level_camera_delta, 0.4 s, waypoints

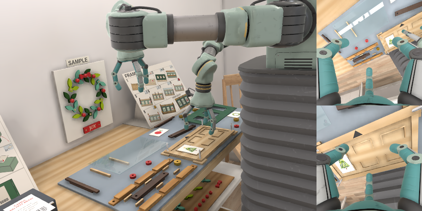R 133 416 1062, -10 99 6, 99 9 6, 99, tips 0 -57 147, 50 29 147, -50 29 146. L -102 205 975, 3 100 4, 59 -5 81, 102, tips 0 63 147, 50 -29 147, -50 -29 147. Base. Camera 492, -3 28 96, 100 9 0

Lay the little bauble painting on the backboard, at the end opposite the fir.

R572503579498417488501t500500500i500500500m500500500 L528587592507498495472t500486500i488507500m512507500 B500500500
